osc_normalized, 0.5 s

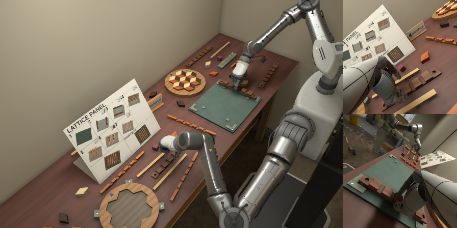R 493 -168 845, 0 7 -100, 0 100 7, 10, tips 16 33 133, 17 69 135, 7 48 68, -11 47 60. L 497 446 858, 5 0 -100, -100 0 -5, 27, tips 14 -21 134, 16 -80 135, 6 -47 80, -11 -44 72. Base. Camera -44 1077 1966, 45 -54 -71, -78 -62 -2

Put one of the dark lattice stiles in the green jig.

[-0.002, 0.006, -0.068, 0.007, -0.007, 0.000, 1.00, 0.000, 0.000, 0.000, 0.000, 0.000, 0.000, 0.000, 0.000, 0.000, 0.000, 0.000, 0.000, 0.000, 0.000, 0.000, 0.000, 0.000, 0.000, 0.48, 0.000, 0.000, 0.000, 0.000, 0.000, 0.000, 0.000, 0.000, 0.000, 0.000, 0.000, 0.000, 0.000, 0.000, 0.000]
